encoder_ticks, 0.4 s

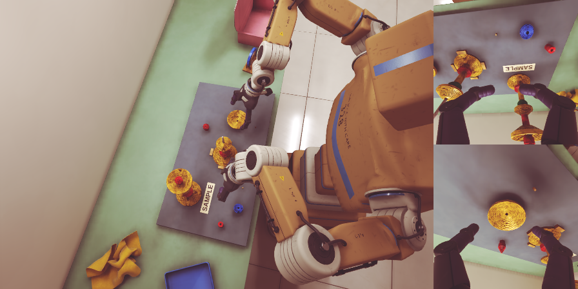R joints 121 19 -113 112 -61 0 71, 435 -124 900, 33 13 -94, -38 93 0, 95, tips 0 -56 146, 0 55 146. L joints 127 21 -108 103 -70 12 72, 461 154 971, 32 -8 -94, 20 98 -2, 38, tips 0 29 130, 0 -25 131. Torso joints 414. Base. Camera 393 382 1853, 11 -37 -92, -99 -9 -8
3419,2262,765,3327,1353,2043,2858,95,0,-56,146,0,55,146,3489,2288,825,3220,1247,2180,2864,38,0,29,130,0,-25,131,414,0,0,2048

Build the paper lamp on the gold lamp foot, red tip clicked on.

3418,2261,764,3326,1354,2042,2858,95,0,-57,146,0,56,146,3459,2395,729,3282,1277,2091,2915,34,0,25,130,0,-25,131,415,0,0,2048
